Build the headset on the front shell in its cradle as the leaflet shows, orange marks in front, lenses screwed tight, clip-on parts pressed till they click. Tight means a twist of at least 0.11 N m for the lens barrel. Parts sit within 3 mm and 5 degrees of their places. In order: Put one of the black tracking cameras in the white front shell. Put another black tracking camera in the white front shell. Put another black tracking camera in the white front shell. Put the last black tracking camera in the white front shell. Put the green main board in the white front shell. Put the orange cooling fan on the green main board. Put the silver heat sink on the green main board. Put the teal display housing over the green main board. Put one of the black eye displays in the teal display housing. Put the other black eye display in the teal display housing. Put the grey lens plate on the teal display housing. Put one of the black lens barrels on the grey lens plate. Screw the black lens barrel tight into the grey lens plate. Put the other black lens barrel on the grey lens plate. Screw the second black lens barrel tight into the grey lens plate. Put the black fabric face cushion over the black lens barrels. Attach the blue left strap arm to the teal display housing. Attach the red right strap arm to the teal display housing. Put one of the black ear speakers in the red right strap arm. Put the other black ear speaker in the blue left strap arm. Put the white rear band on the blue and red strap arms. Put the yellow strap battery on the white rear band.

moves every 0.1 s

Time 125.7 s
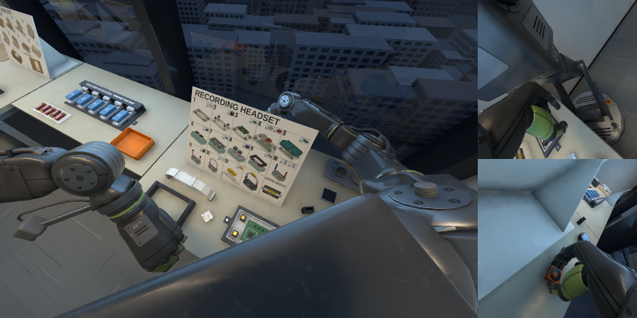C558 R519650377499600500401499512028t515525624i524567625m506567625r490540566l478539559e584592314 L462602259500600500438500578014t515474624i515433625m506456574r490460566l478461559e379540261 E480558

Rt501508499i499497499m500496499r500500497l501501497
Ri500496499r500500497l501500497
R503493497r500500497l500500498e506495501
R510483494r500500497l500500498
R522474488
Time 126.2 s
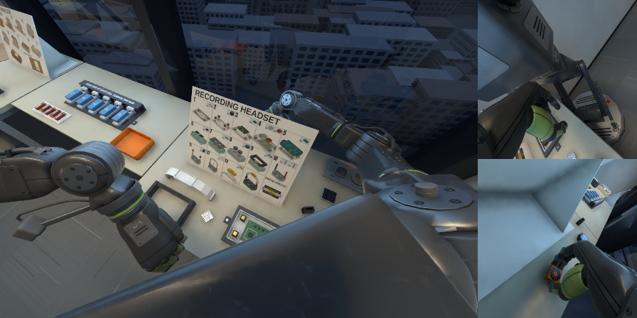C558 R521647376499600500401499512027t515526624i524567625m506567625r490540561l479540555e587590314 L462601259500600500438500578014t515474624i515433625m506456574r490460566l478461559e379540260 E480558

R538471479r500501497l500501498
R549471473
R552472471500500500500
R549474472r500501499l500501499
R545476475
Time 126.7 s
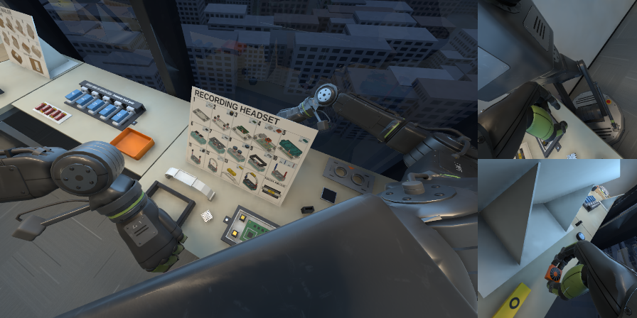C558 R545632363499600501401499513027t515526624i524567625m506567625r490541558l478541552e611576300 L461601260500600500438500578014t515474624i515433625m506456574r490460566l478461559e379540261 E480558

R537481479
R527485484r499501499
R517490490
hold
hold
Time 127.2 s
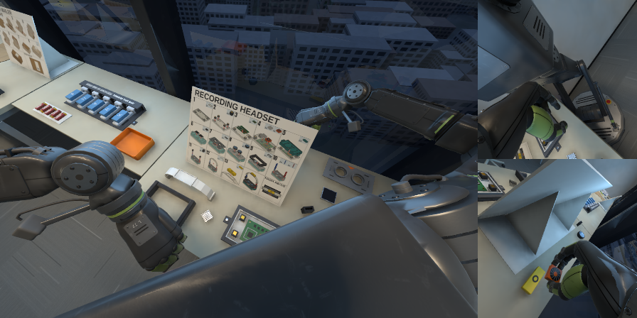C558 R558626356499600501401499513027t515526624i524567625m506567625r490542557l478541552e620562293 L461601260500600500438500578014t515474624i515433625m506456574r490460566l478461559e379540261 E480558

hold
hold
R500499498
R501499498
hold
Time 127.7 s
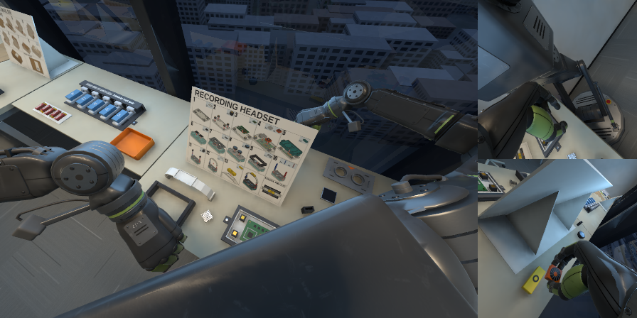C558 R558626356499600500401499513027t515526624i524567625m506567625r490542557l478541552e620562293 L461601260500600500438500578014t515474624i515433625m506456574r490460566l478461559e379540261 E480558

hold
hold
B499501498
B498505490
B496512479
B494518468
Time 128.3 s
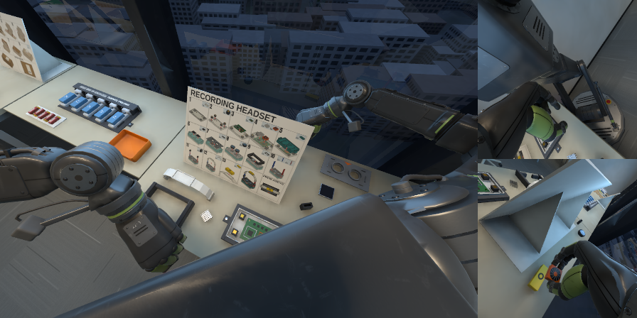C558 R558627355499600500401499513026t515526624i524567625m506567625r490542557l478541552e619562294 L461601259500600500438500578014t515474624i515433625m506456574r490460566l478461559e378540259 E480558

B491523459
B489528450
B488533442
B488537435
B487540429
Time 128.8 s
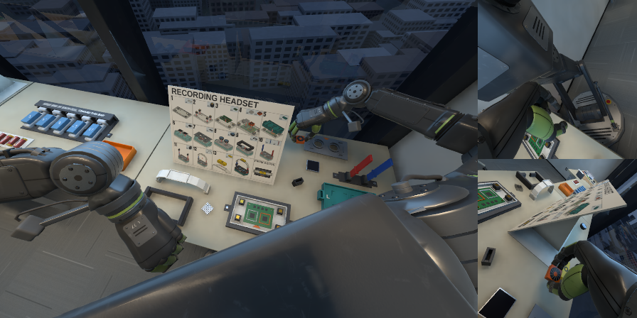C558 R558626356499600500401499513026t515526624i524567625m506567625r490542557l478541552e619562298 L461601260500600500438500578014t515474624i515433625m506456574r490460566l478461559e379540258 E480558

B486542425
B486543422
B486544422
B486544422
B486543424
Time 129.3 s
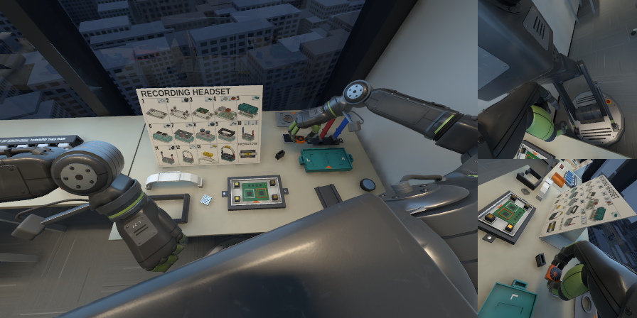C558 R558626356499600501401499513026t515526624i524567625m506567625r490542557l478541552e620562298 L461601260500600500438500578014t515474624i515433625m506456574r490460566l478461559e379540259 E480558

B487541427
B487538433
B488534439
B490529447
B492524455
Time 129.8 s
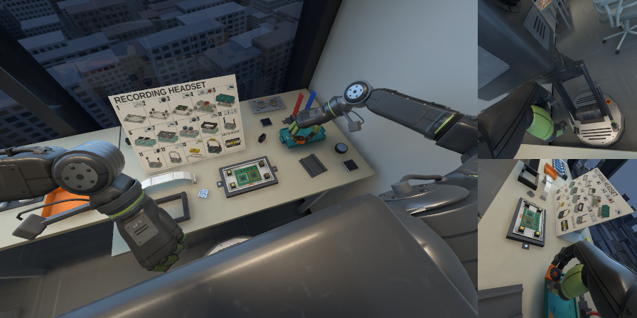C558 R559626356499600501401499513026t515526624i524567625m506567625r490542557l478541552e620562296 L462601260500600500438500578014t515474624i515433625m506456574r490460566l478461559e380540260 E480558

B493519465
B495514475
B497508486
Rt499507499
hold
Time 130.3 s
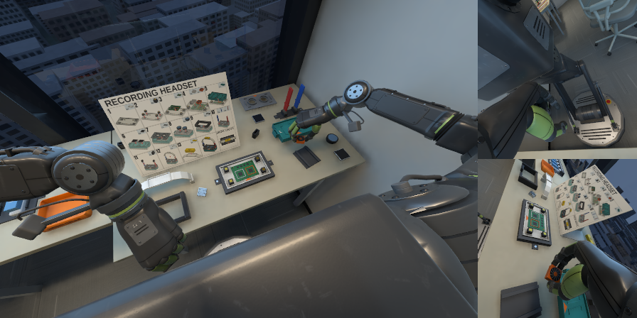C558 R559626356499600501401499513027t515526625i524567625m506567625r490542557l478541552e621562293 L462601260500600500438500578014t515474624i515433625m506456574r490460566l478461559e379540261 E480558

hold
hold
hold
Rt501508498i500497500
hold
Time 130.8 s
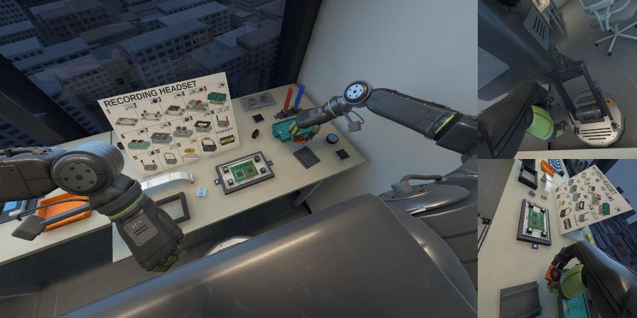C558 R558626356499600500401499513026t514526624i524567625m506567625r490542557l478541552e620562293 L461601260500600500438500578014t515474624i515433625m506456574r490460566l478461559e379540261 E480558

hold
hold
R489501494500494500500
R477503488500488500500
R464505481500481500500
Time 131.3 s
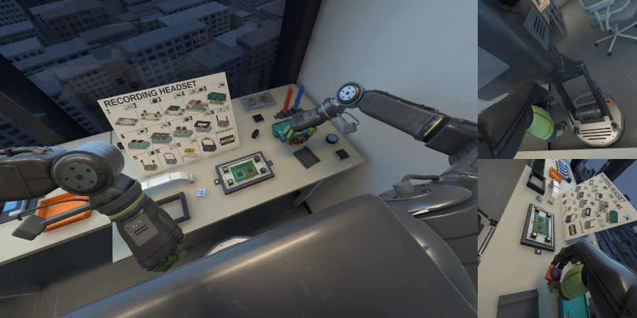C558 R552628353499600500400499500026t514526624i524567626m506567625r490542557l478541552e618565294 L461601260500600500438500578014t515474624i515433625m506456574r490460566l478461559e379540261 E480558

R456507477500476500500
R451509475500474500500
R451509475500476500500
R452509475500486500500
R453510475t502507498i499497499
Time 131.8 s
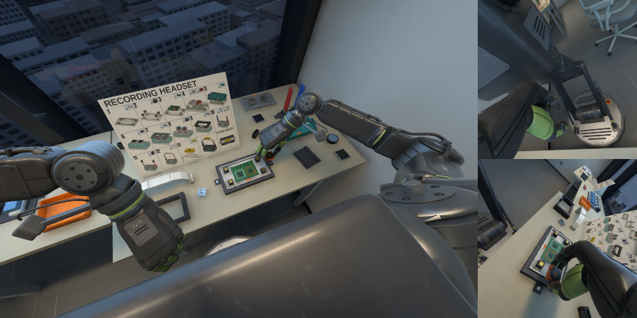C558 R526633339500600500407500464026t514526624i524567626m506567625r490542557l478541552e606582303 L461601260500600500438500578014t515474624i515433625m506456574r490460566l478461559e379540260 E480558

R457511476
R463512480
R476514487
R488514494
R496510497
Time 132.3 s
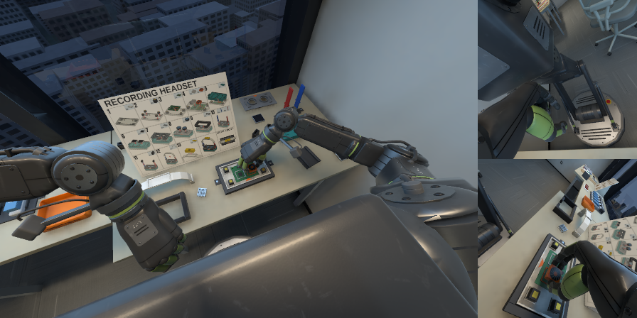C558 R513640332500600500407500464026t516526624i524567625m506567625r490542557l478541552e598591305 L462601260500600500438500578014t515474624i515433625m506456574r490460566l478461559e379540261 E480558

hold
R500500499
R500499499
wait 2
R499502501501499500500
R498505503501498500500
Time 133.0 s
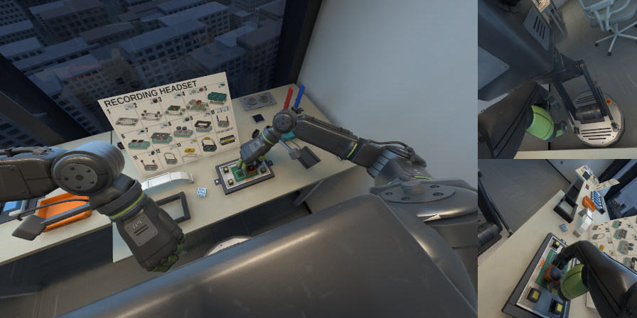C558 R512642333499600500407499463026t516526624i524567625m506567625r490542557l478541552e597592305 L461601260500600500438500578014t515474624i515433625m506456574r490460566l478461559e379540261 E480558

R498506502t499507499
R499506500
R500505499
R500504499
R500503499
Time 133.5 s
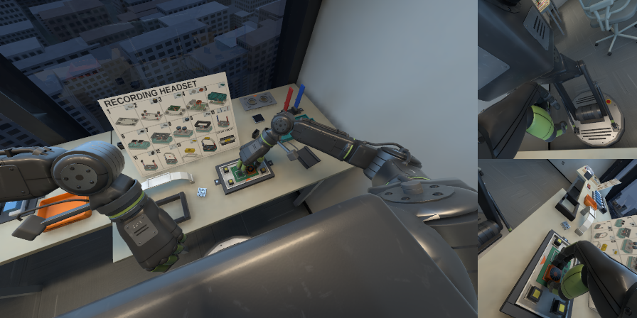C558 R511646333499600500407499463027t515526624i524567625m506567625r490542557l478541552e596593305 L462601260500600500438500578014t515474624i515433625m506456574r490460566l478461559e379540261 E480558

R500503499
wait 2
R500500499
R500498499t501505499m500497499
Rt500502500i500499500m500499500
Rt500499500i500501500m500501500
Rt500497500i500503500m500503500
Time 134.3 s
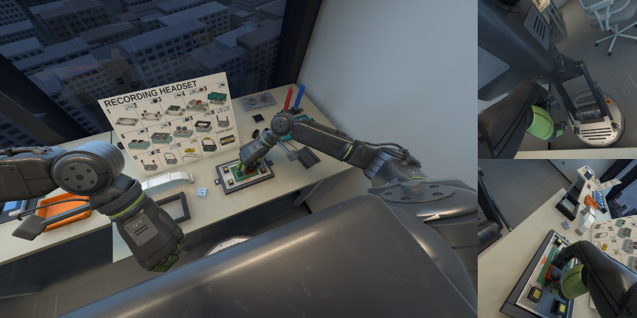C558 R511646333499600501407500463028t515524625i524567625m506567625r490542557l478541552e595594305 L461601260500600500438500578014t515474624i515433625m506456574r490460566l478461559e379540261 E480558

Rt500496500i500505500m500505500
hold
Rr500500502l500500502
Ri500502500
Ri500502500
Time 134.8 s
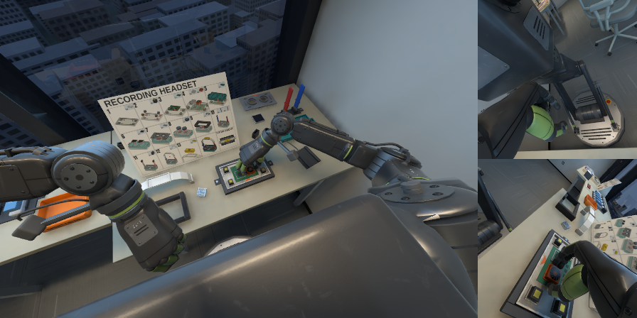C558 R511646333499600501407499463036t515521625i524571625m506572625r490542559l478541554e595593305 L461601260500600500438500578014t515474624i515433625m506456574r490460566l478461559e379540261 E480558

Ri500503500m500501500r500499501l500499500
R499497499
R498487498500502500500m500502500
R494477496500505500500t500498500i500505501m500503500r500500501l501500501
R479473489500509500500i500502500r500499503l501499504
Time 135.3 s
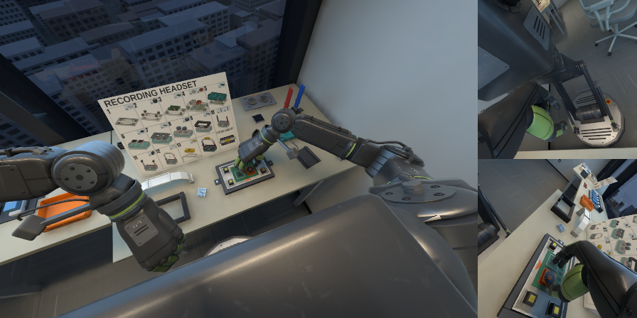C558 R509639332499600501405500468040t514520625i524575626m506574625r490541560l478540554e596592305 L461601260500600500438500578014t515474624i515433625m506456574r490460566l478461559e379540261 E480558

R462475480500513500500r500499505
R451484475500515500500r500499505l501499504
R448492474500515500500r500500502l500500502
R447497473500515500500r500500502l500500502
R448499474500515500500
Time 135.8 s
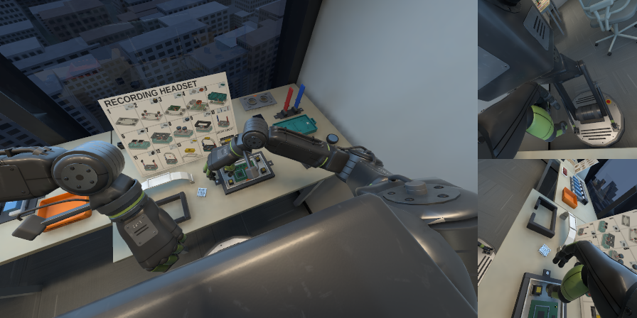C558 R482634319500600500400500494042t514519625i524575625m506575625r490540565l478539559e581601308 L462601260500600500438500578014t515474624i515433625m506456574r490460566l478461559e379540261 E480558

R453500476500514501500
R459502478500512501500
R472506484500509500500
R484508491500505500500
R493507496
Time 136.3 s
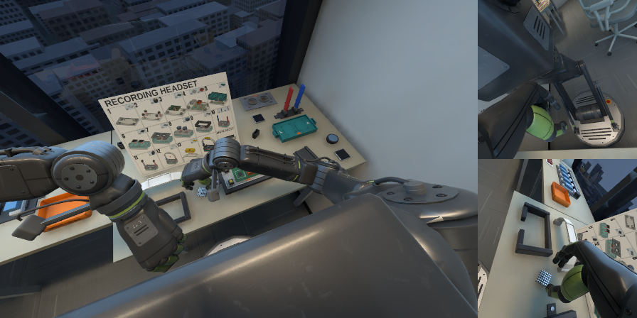C558 R467636311500600500401500511042t514519625i524575625m506575625r490540566l478539560e563610306 L462602260500600500438500578014t515474624i515433625m506456574r490460566l478461559e380540261 E480558

hold
R501500499
hold
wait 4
R501499501
hold
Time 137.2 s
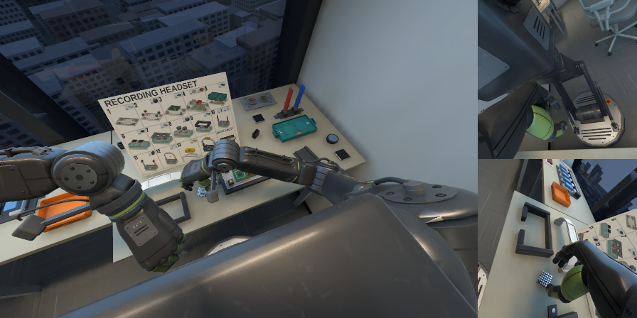C558 R466637311500600500401500511042t514519625i524575625m506575625r490540566l478539560e562611305 L462601260500600500438500578014t515474624i515433625m506456574r490460566l478461559e379540261 E480558

R501499500
hold
hold
R501507500
R501515501501500500500
R501523501
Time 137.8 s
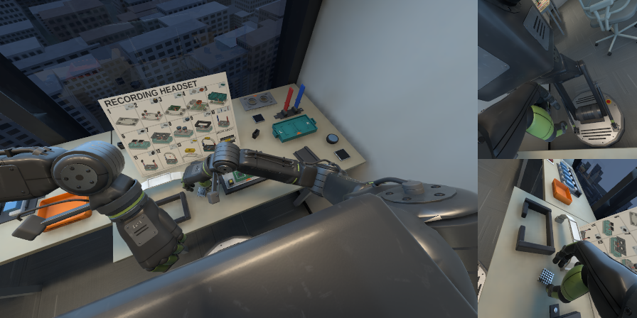C558 R466642312500600501401500511042t514519625i524575625m506575625r490540566l478539560e563611304 L462601260500600500438500578014t515474624i515433625m506456574r490460566l478461559e379540261 E480558

R501526500
R501520499
R501510500t501506500i500496500m500495500
R501504500
R501502499i500496500m500495500
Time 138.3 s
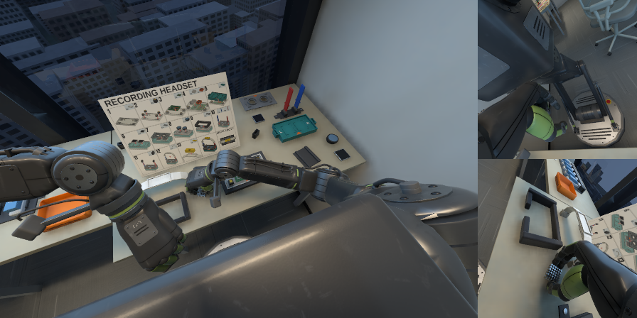C558 R466650312500600501401500511033t515524625i524572625m506571625r490540566l478539560e565613301 L462601260500600500438500578014t515474624i515433625m506456574r490460566l478461559e379540261 E480558

Rt500504500i500496500m500495500
Rt500504500i500496500m500495500
Rt500504500i500496500m500495500
Rt500499500i500496500m500501500
Rt500504499i500499500m500498499
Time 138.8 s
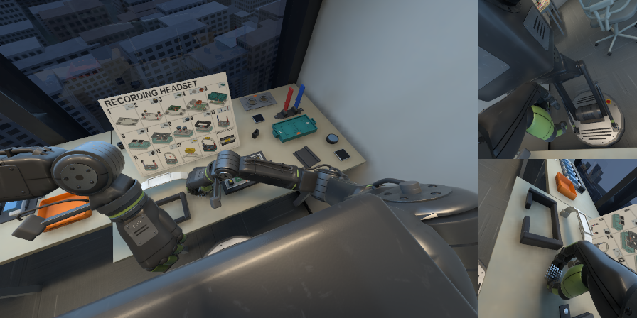C558 R466650312500600501401500511028t515524625i524567626m507568626r490540566l478539560e565613301 L462601260500600500438500578014t515474624i515433625m506456574r490460566l478461559e379540261 E480558

Rt500509498i500499500m500496499r500501498l501500498
Rt501511497i500498499r500500497
Rt501510498i499496499m500495499r500500497l501500497
R501497500500501500500r500500497
R501486500500504500500t500508498m499494498r500500497l500500498
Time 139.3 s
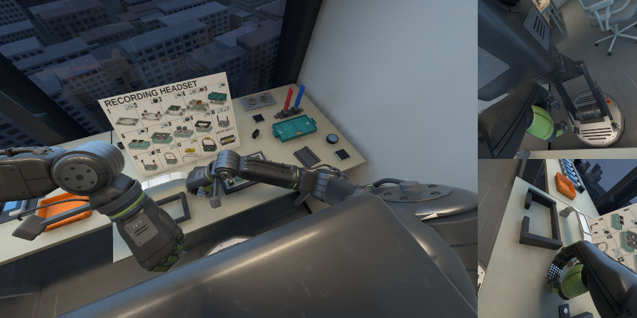C558 R466649312500600501401500512026t515527624i523568625m507568626r490540562l479539556e565613301 L462601260500600500438500578014t515474624i515433625m506456574r490460566l478461559e379540261 E480558

R501472500500509500500i500496499r500500497l500500498
R506457502500520500500
R514450505500529500500m500495498r500501497l501501498
R530461513500534500500
R544479521500535500500r500501498l500501498
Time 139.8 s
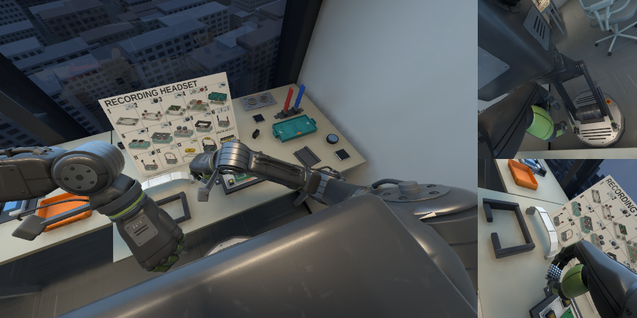C558 R473630315499600501413499550026t515526624i524568625m506567625r490541559l479540553e564614300 L462602260500600500438500578014t515474624i515433625m506456574r490460566l478461559e380540261 E480558

R552499525500535500500
R553513525500534500500
R549520523500531499500r500501499l500501499
R541521519500527499500e525500481
R527521512500519499500
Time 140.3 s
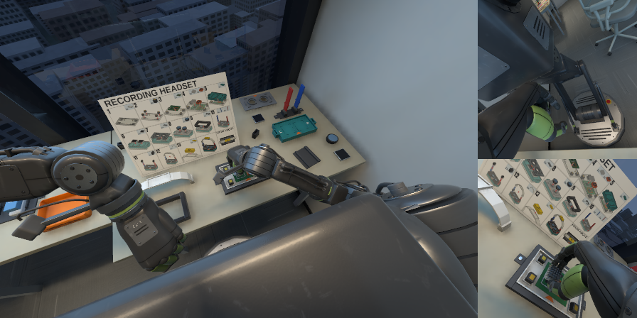C558 R499637328499600500460499592026t515526624i524568625m506567625r490542557l478542552e579615289 L461601260500600500438500578014t515474624i515433625m506456574r490460566l478461559e379540261 E480558

R514518506501509499500
R506512502501503499500
R502505500500501500500
hold
R501499499
hold
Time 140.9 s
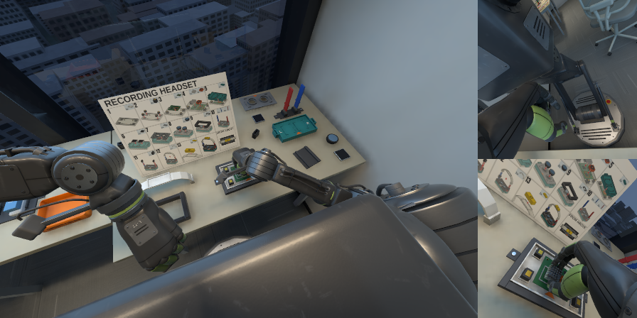C558 R502641330499600501465499594026t515526624i524568625m506567625r490542557l478542552e582615286 L462601260500600500438500578014t515474624i515433625m506456574r490460566l478461559e379540261 E480558

hold
R499502499500499499500
R499506499500498499500
R499507500
R500506500
